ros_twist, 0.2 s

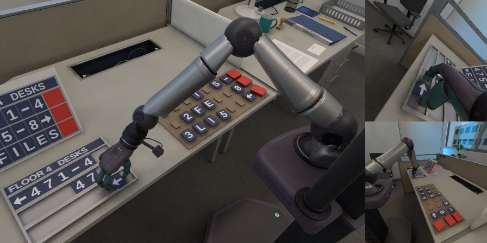R 324 549 22, -2 8 -100, -22 97 8, 49, tips 15 14 124, 24 78 125, 6 78 125, -10 42 61, -23 41 54. Base. Camera -141 657 794, 56 -41 -72, -49 -86 10

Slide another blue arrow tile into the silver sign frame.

twist: {linear: {x: -0.030, y: 0.115, z: 0.002}, angular: {x: 0.10, y: 0.02, z: 0.00}}
gripper: {position: 0.048}
thumb: {thumb_x: 0.000, thumb_y: 0.000, thumb_z: 0.000}
index: {index_x: 0.000, index_y: 0.000, index_z: 0.000}
middle: {middle_x: 0.000, middle_y: 0.000, middle_z: 0.000}
ring: {ring_x: 0.000, ring_y: 0.004, ring_z: 0.003}
little: {little_x: 0.000, little_y: 0.000, little_z: 0.006}
cmd_vel: {linear: {x: 0.000, y: 0.000}, angular: {z: 0.00}}
